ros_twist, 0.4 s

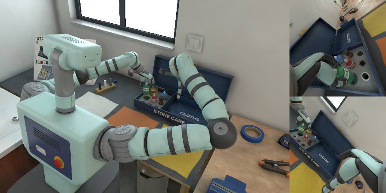R 460 -267 286, 0 0 -100, 100 0 0, 81, tips 13 -10 103, 18 89 104, 3 90 105. L 633 21 112, -1 0 -100, -57 82 0, 29, tips 13 -14 104, 18 -55 105, 4 -55 105. Base. Camera -350 -564 849, 70 43 -57, 54 -84 3

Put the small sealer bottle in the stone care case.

right_twist: {linear: {x: -0.001, y: 0.001, z: 0.001}, angular: {x: 0.00, y: 0.00, z: 0.00}}
right_gripper: {position: 0.081}
right_thumb: {thumb_x: 0.000, thumb_y: 0.000, thumb_z: 0.000}
right_index: {index_x: 0.000, index_y: 0.000, index_z: 0.000}
right_middle: {middle_x: 0.000, middle_y: 0.000, middle_z: 0.000}
left_twist: {linear: {x: 0.004, y: -0.006, z: -0.044}, angular: {x: 0.00, y: 0.00, z: 0.00}}
left_gripper: {position: 0.014}
left_thumb: {thumb_x: -0.001, thumb_y: 0.015, thumb_z: 0.005}
left_index: {index_x: -0.001, index_y: -0.008, index_z: 0.004}
left_middle: {middle_x: -0.001, middle_y: -0.003, middle_z: 0.002}
cmd_vel: {linear: {x: 0.000, y: 0.000}, angular: {z: 0.000}}
